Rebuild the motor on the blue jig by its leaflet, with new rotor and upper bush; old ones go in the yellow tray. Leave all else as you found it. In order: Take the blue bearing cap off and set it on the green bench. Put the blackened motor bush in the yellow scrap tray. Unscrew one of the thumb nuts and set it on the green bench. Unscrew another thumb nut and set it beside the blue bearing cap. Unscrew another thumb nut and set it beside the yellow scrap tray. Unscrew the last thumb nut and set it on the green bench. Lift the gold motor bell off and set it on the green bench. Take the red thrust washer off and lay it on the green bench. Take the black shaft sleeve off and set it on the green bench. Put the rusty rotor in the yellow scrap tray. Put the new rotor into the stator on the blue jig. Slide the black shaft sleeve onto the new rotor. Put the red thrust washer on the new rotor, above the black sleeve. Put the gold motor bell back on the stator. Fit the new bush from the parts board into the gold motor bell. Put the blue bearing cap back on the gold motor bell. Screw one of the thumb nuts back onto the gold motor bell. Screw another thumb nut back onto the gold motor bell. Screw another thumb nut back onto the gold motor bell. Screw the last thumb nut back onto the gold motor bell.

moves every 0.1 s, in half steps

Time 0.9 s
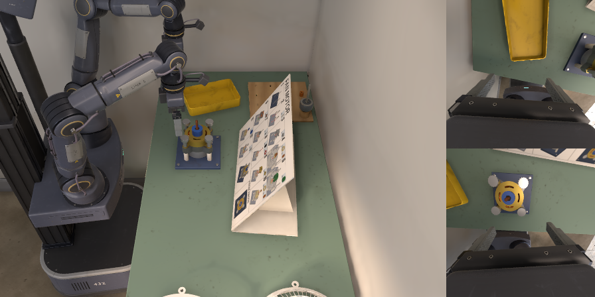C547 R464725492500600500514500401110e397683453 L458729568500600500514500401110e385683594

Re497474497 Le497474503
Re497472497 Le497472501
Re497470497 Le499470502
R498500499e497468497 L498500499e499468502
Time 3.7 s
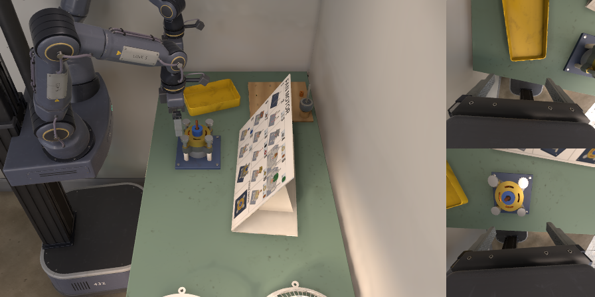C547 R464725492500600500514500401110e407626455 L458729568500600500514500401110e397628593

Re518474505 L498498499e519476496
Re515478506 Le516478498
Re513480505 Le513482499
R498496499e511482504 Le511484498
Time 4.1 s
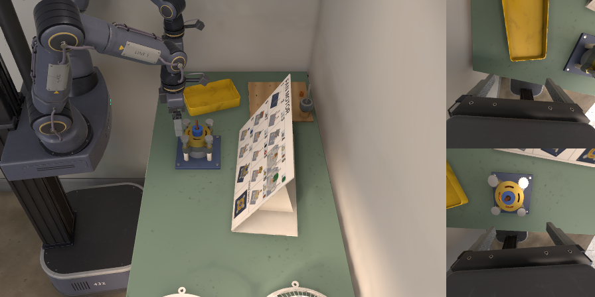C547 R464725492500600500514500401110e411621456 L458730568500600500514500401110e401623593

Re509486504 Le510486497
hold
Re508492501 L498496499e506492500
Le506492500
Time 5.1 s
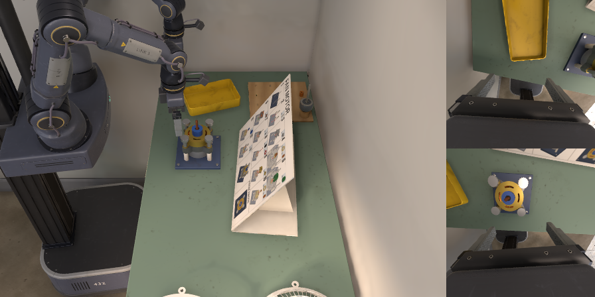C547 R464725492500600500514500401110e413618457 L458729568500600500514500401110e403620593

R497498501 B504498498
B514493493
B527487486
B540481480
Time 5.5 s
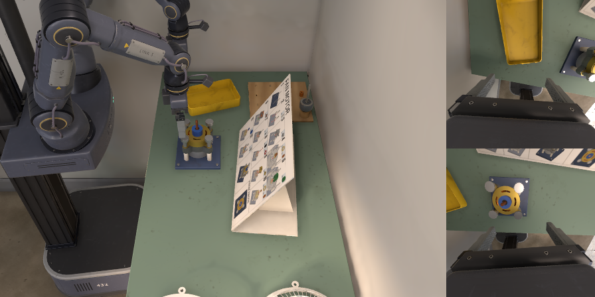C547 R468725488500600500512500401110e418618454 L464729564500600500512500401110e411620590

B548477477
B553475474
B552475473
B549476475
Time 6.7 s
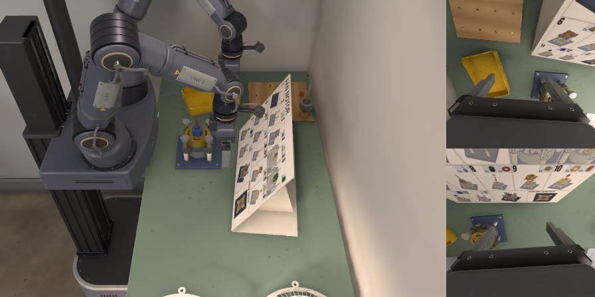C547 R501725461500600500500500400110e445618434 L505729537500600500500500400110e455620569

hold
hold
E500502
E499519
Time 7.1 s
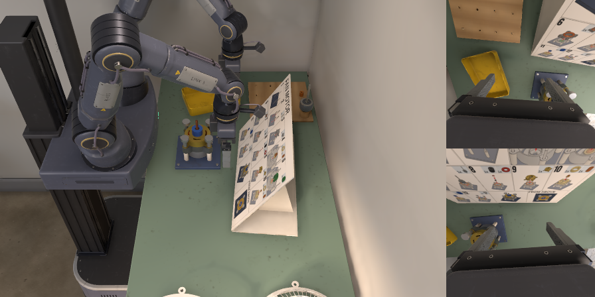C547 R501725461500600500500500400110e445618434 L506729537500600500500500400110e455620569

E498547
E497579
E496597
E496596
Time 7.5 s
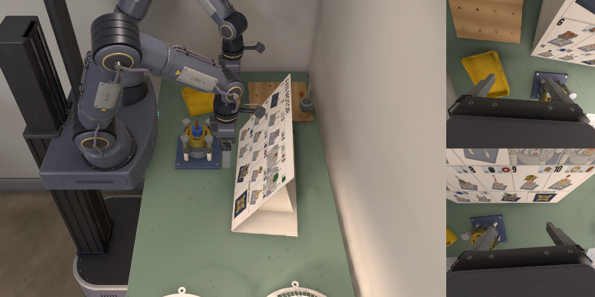C547 R501725461500600500500500400110e445618434 L506729537500600500500500400110e455620569

E497575
hold
hold
hold
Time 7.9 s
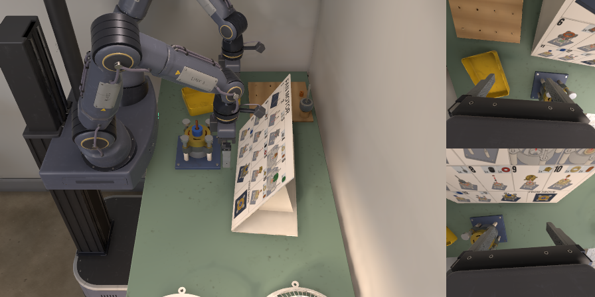C547 R501725461500600500500500400110e445618434 L506729537500600500500500400110e455620569

hold
hold
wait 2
R488494487 L496482499
R473488472 L491462492500500500460
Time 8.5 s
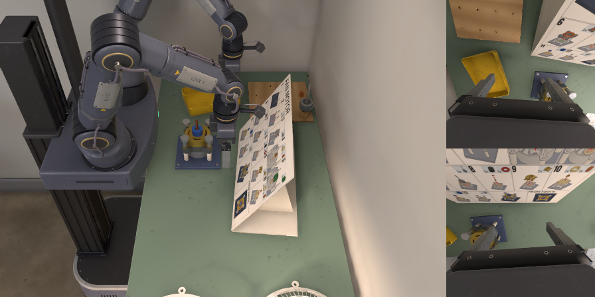C547 R500725461500600500500500400110e444618433 L506728537500600500500500400110e454620569

R452478447 L475450472500500500460
R434472425 L457452450500500500460
R424466413 L434468423
R421464408 L422486404
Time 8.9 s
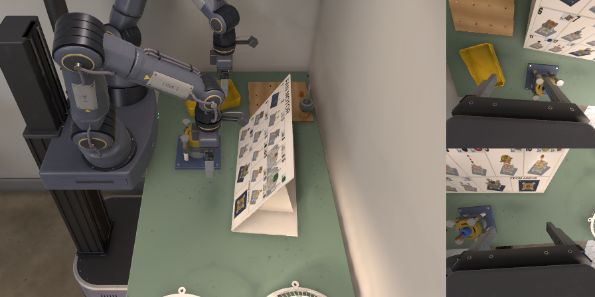C547 R487719446500600500500500400110e426614428 L497719527500600500500500400094e447616568

R419464406 L415494397500500500460
R421466410 L418496403500500500468
R428470422 L431504420
R442476437 L449512440
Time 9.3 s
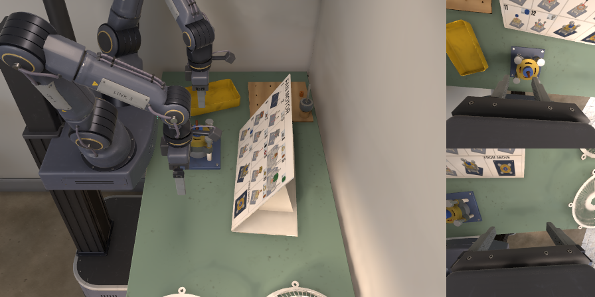C547 R471712427501600501500501400110e403614428 L480719506500600501500501400048e445614559

R460482455 L470520465
R477488475 L488522487
R490494490 L496516499
R496496497
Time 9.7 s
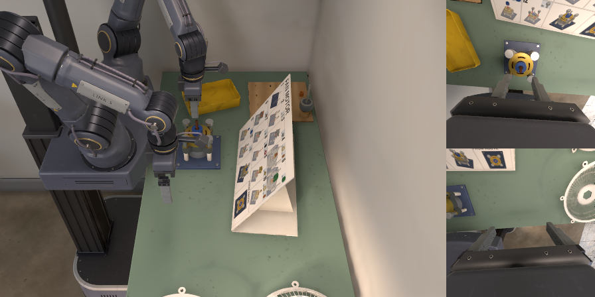C547 R465710420500600500500500400110e396615430 L477723501500600501500501400048e446615554

hold
hold
R498500502
hold
hold
L498498502
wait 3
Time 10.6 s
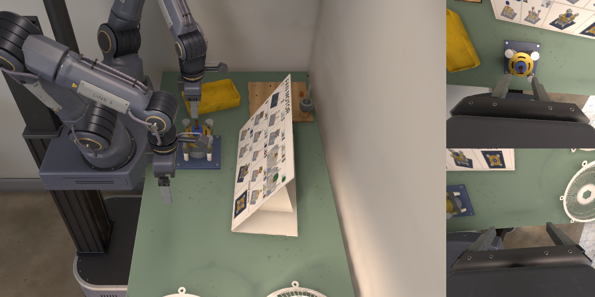C547 R465710420500600500500500400110e397614430 L477723501500600500500500400048e446615555

hold
hold
R497498487 L500514502
R492498468 L500532502
R486498438 L500558502
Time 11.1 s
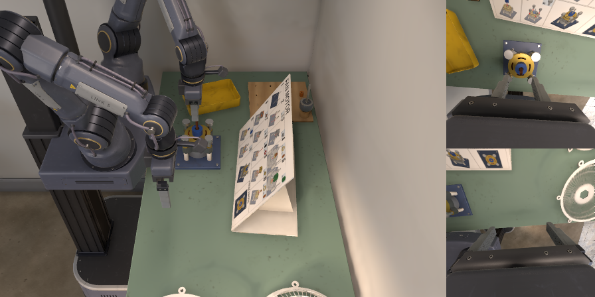C547 R464710415500600500500500400110e397614430 L477728501500600500500500400048e448616553

R483498415 L500576502
R480500400 L500576502
R477500393 L500562500
R478498391 L498544500
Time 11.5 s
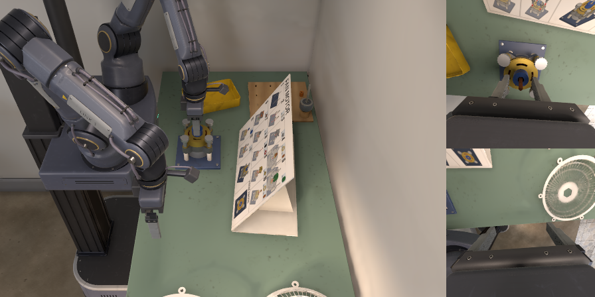C547 R460710392500600501500501400110e401613430 L477743501500600500500500400048e456621544

R478498391 L496530501
R480498408 L497512504
R483498425
R488498450
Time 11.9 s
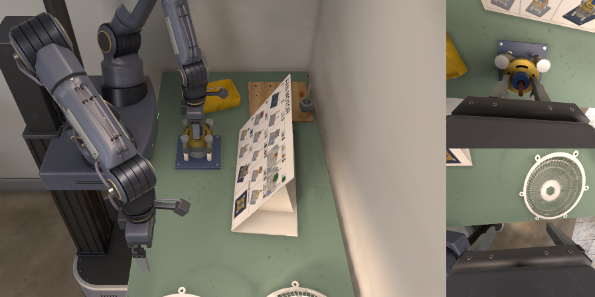C547 R457710373500600501500501400110e412613427 L477746501500600500500500400048e458622541

R492498470
hold
R498498500
R498498502
hold
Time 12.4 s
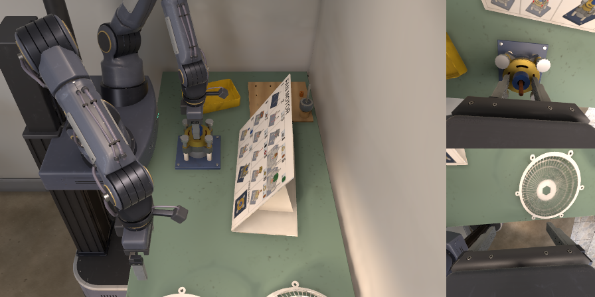C547 R456710371500600500500500400110e415614426 L477746501500600500500500400048e458622542

L498500500498500500460
L498500500498500500460
L498500502500500500460
hold
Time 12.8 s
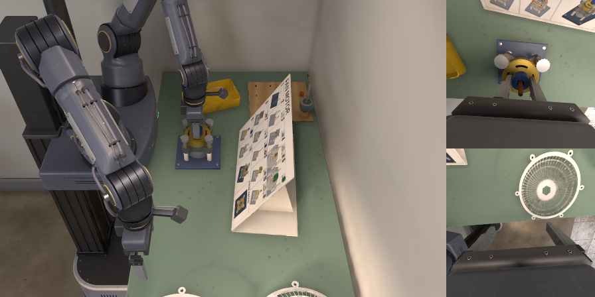C547 R456710371500600500500500400110e415614426 L477746501500600500500500400035e458622542

L500498502500500500463
hold
hold
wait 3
L498492502
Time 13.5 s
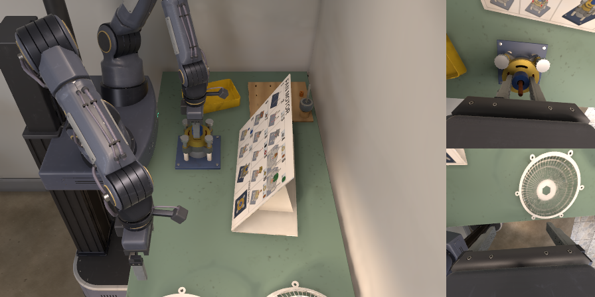C547 R456710371500600500500500400110e415614426 L477746501500600500500500400035e458623542

L500482502
L500468502
L500452502
L498432502
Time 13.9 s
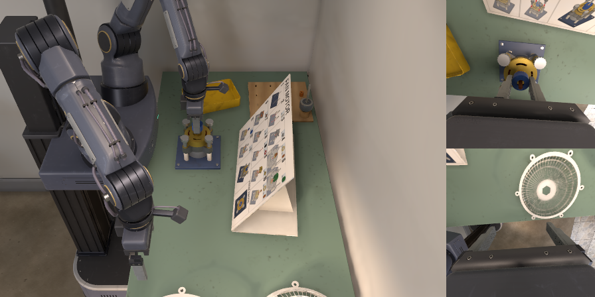C547 R456710371500600500500500400110e415614426 L477739501500600500500500400035e454620546

L497420495
L498438479
L498472461
L501516435
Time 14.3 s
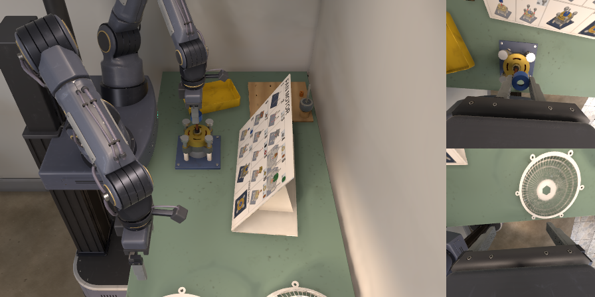C547 R456710371500600500500500400110e415614426 L477727497500600500500500400035e450617549

L501548415
L502568402
L503574398
L503580398
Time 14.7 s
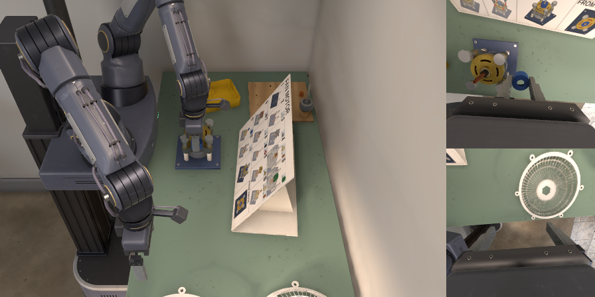C547 R456710371500600500500500400110e415614426 L478740476500600501500501400035e457627528

L501584404
L501592427e525576417
L500596453e524574435
L500580480
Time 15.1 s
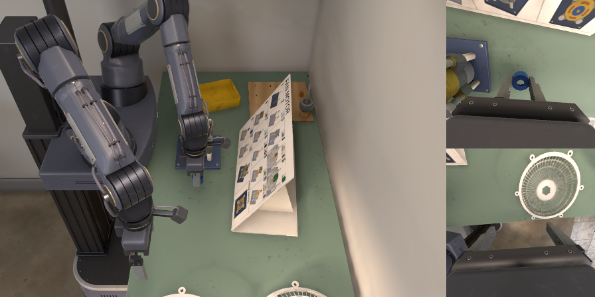C547 R456710371500600500500500400110e415614426 L478760460500600501500501400035e463643510

L501560496
L500538502
L498524502
L498510502
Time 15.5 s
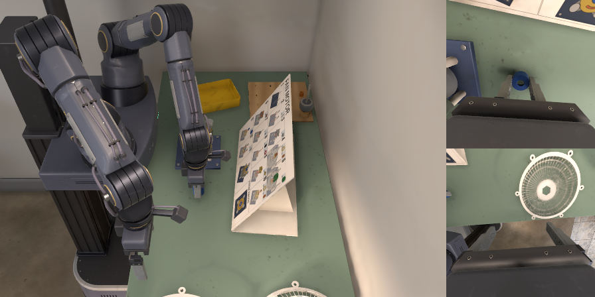C547 R456710371500600500500500400110e415614426 L478769459500600500500500400035e464649505

hold
hold
L500498502
L500498502500500500513
hold
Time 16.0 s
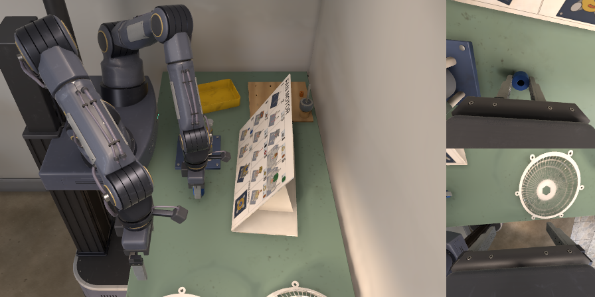C547 R456710371500600500500500400110e415614426 L479770459500600500500500400035e464649505

hold
hold
hold
hold
L498482502
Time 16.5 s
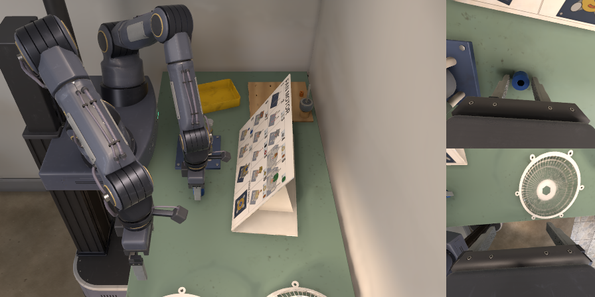C547 R456710371500600500500500400110e415614426 L479770459500600500500500400048e464649505

L497462504
L497430504
L498402508500500500482
L498392528
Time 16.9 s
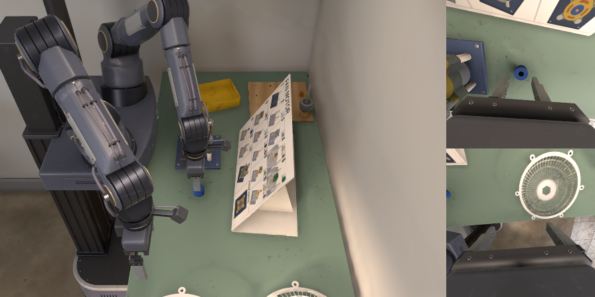C547 R456710371500600500500500400110e415614426 L478756460500600500500500400048e461640511

L496396556
L495414585
L495430605
L495438613
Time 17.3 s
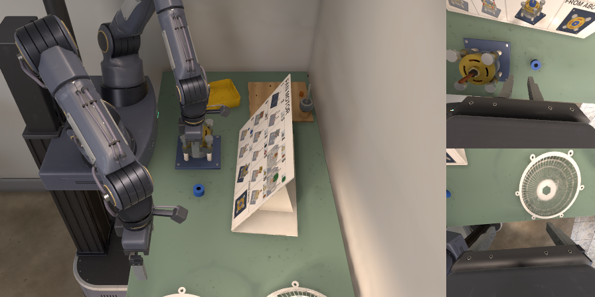C547 R456710371500600500500500400110e415614426 L478737476500600499500499400030e456625530

L495442613e472452607
L496456599e475466591
L496476579
L496514558
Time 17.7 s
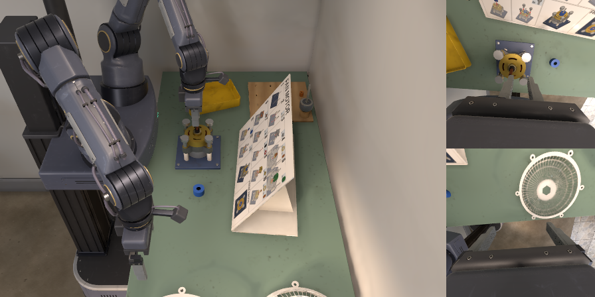C547 R456710371500600500500500400110e415614426 L477727497500600499500499400030e450617550

L497550534
L498568518
L498566508
L499552504
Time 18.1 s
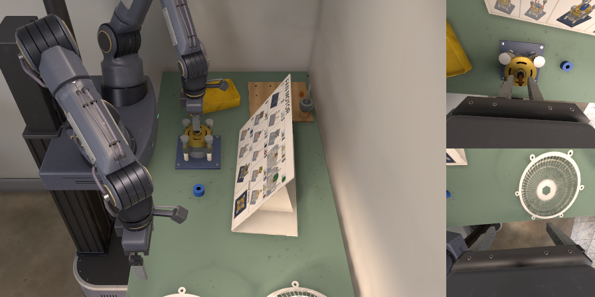C547 R456710371500600500500500400110e415614426 L477740501500600500500500400030e455620546

L498532502
L498514502
hold
hold
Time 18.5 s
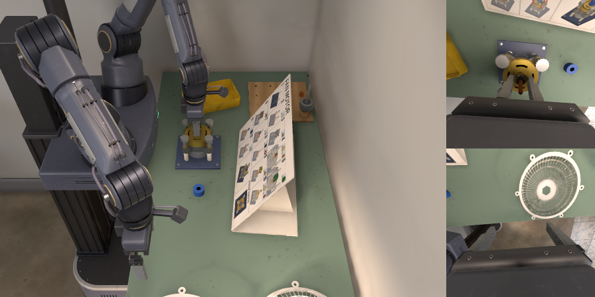C547 R456710371500600500500500400110e415614426 L477744501500600500500500400030e457622543

hold
L498500502500500500470
hold
hold
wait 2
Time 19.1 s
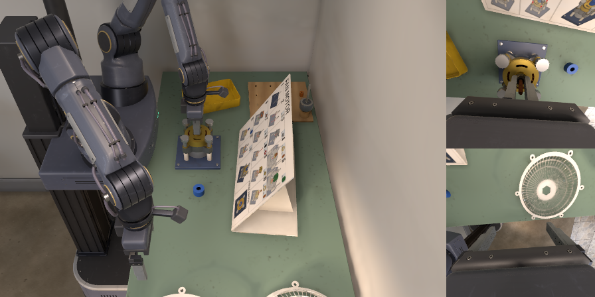C547 R456710371500600500500500400110e415614426 L477745501500600500500500400015e457622543

hold
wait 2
L500484502
L500464502
L498436502
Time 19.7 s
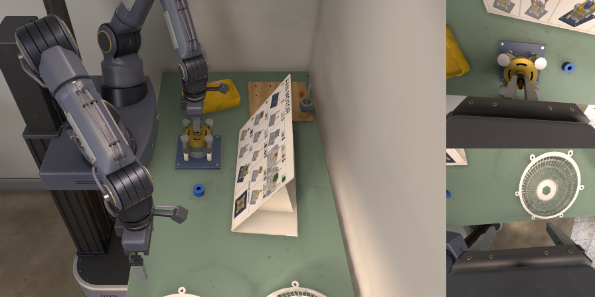C547 R456710371500600500500500400110e415614426 L477739501500600500500500400015e456621545

L497416504500506498500
L497418516500522500500
L495432532500542500500
L496470560500568500500
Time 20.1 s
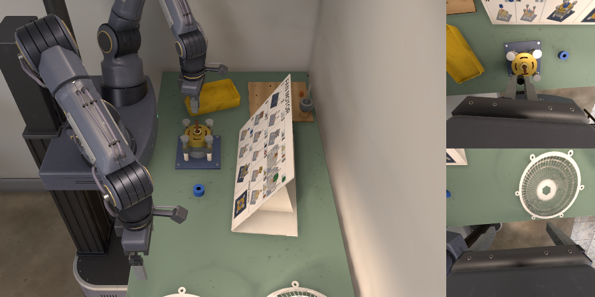C547 R456710371500600500500500400110e415614426 L477723506501600500477500403015e447615557

L496508587500592500500
L496532609500604500500
L493542621500610500500
L491546621502610498500
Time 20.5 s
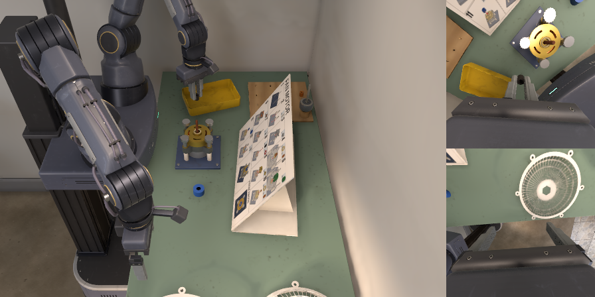C547 R456710371500600500500500400110e415614426 L476731529500600499415499447015e444616573

L491546621502610498500
L494550619502610498500
L493556613500608500500
L494564587500592500500
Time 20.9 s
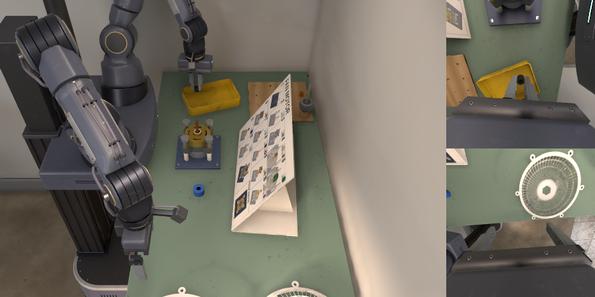C547 R456710371500600500500500400110e415614426 L475743554500600499403500523015e443619585

L495568554502572498500
L497554524502544498500
L501536506500520498500
L500518502
